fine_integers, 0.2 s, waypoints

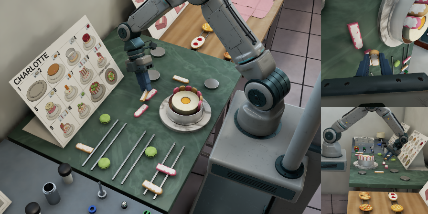R 495 -2 73, -45 38 -81, -81 20 55, 22. Base. Camera 40 898 1065, 27 -62 -74, -92 -39 -1
49459,-215,7288,16701,-23150,-9027,2203,0,0,0

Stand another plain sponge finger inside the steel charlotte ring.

46671,386,9133,11877,-23319,-7258,2150,-25,0,-2
